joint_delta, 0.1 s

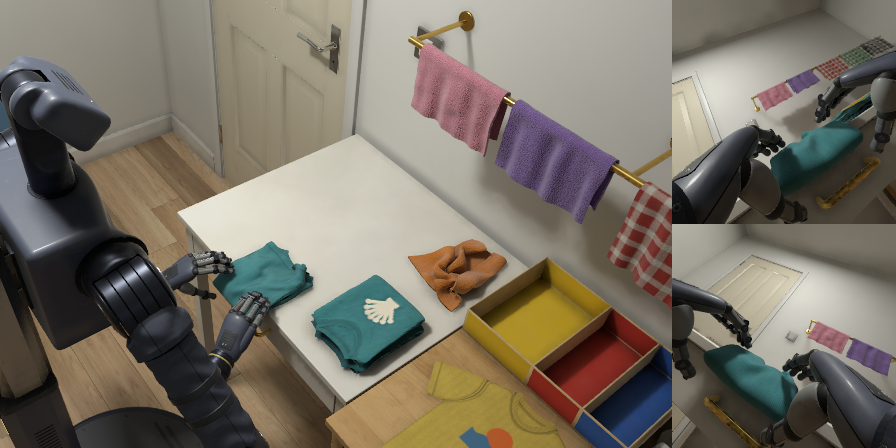R joints 12 42 -86 101 -102 -64 129, 374 -69 797, 79 38 -47, 43 21 88, 86, tips 15 -4 125, 21 97 126, 4 97 125, -13 97 122, -27 98 105. L joints 11 40 -86 100 -101 -64 127, 374 57 795, 80 -37 -47, -43 20 -88, 85, tips 15 3 124, 21 -97 125, 4 -97 125, -12 -98 122, -28 -98 106. Torso joints 717. Base. Camera -176 -965 2095, 48 54 -69, 78 -62 6

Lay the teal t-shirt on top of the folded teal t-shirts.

R504496503496504505500499t500500500i500500500m500500500r500500500l500500500 L504496503496504505500501t500500501i500500500m500500500r500500500l500500500 B500500500
